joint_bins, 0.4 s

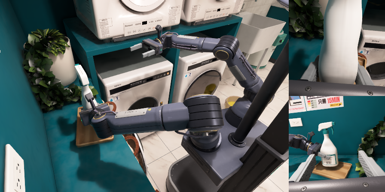R joints -58 62 -48 59 -65 -80 81, 466 313 1159, -18 98 0, 98 18 0, 85. L joints -42 -25 -96 94 -142 -44 83, 350 619 1011, 91 1 -42, 1 -100 0, 56. Torso joints 418. Camera -231 692 1547, 65 -39 -65, -51 -86 1

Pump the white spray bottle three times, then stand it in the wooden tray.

128 128 128 128 128 128 128 197 120 121 120 129 127 129 122 119 128
